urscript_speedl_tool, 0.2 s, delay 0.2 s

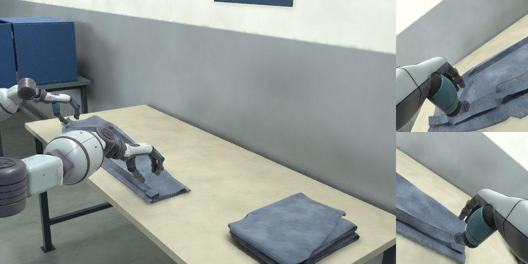R -161 645 1420, 29 93 22, 75 -37 55, 37, tips 21 30 154, 30 87 154, 6 87 154. L -620 641 2053, 31 93 19, -79 37 -49, 37, tips 21 -30 153, 30 -87 155, 6 -87 154. Base. Camera 733, 1 32 95, 100 -3 0

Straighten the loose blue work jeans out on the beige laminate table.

speedl(in_tool([0.054, 0.009, 0.003, 0.25, 0.02, 0.00]), a=5) # right
rq_move(176) # right
set_thumb([0.000, 0.000, 0.000]) # right
set_index([0.000, 0.000, 0.000]) # right
set_middle([0.000, 0.000, 0.000]) # right
speedl(in_tool([0.151, -0.007, 0.005, -0.29, -0.03, -0.11]), a=5) # left
rq_move(176) # left
set_thumb([0.000, 0.000, 0.000]) # left
set_index([0.000, 0.000, 0.000]) # left
set_middle([0.000, 0.000, 0.000]) # left
set_base([0.000, 0.000, 0.00])
